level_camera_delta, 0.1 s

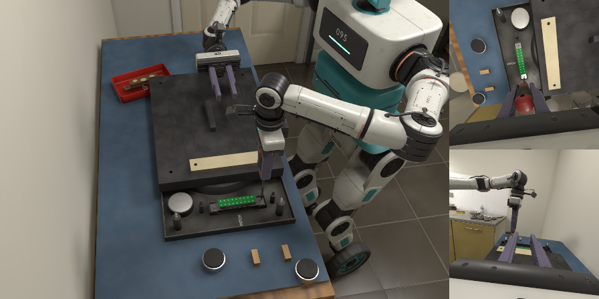R 11 795 933, 17 6 -98, -99 0 -17, 32. L 106 852 711, 1 100 0, -14 0 99, 32. Base. Camera 1020, 1 74 67, 100 -1 0

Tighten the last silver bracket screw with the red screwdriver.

R500500500 L500500499499440500487 B500500500
